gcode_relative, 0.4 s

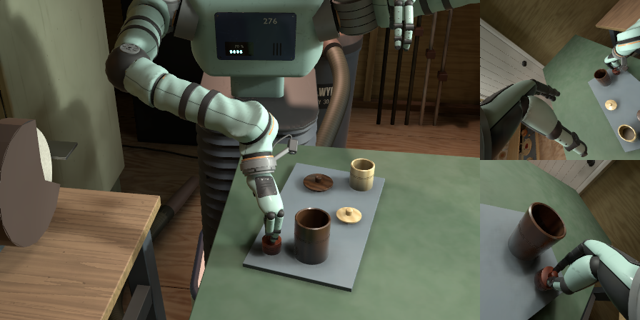R 625 52 47, 0 0 -100, 97 26 0, 4, tips 13 26 104, 13 47 105, 6 38 53. L 417 272 354, 0 0 -100, -100 0 0, 81, tips 13 10 103, 18 -89 104, 3 -90 105. Camera 1518 62 769, -84 -6 -53, -6 100 -2

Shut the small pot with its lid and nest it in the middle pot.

T1 G91 G1 X0.1 Y0.6 Z24.2 A0.0 B0.0 C0.0 S0.0
T2 G91 G1 X1.0 Y0.0 Z-0.4
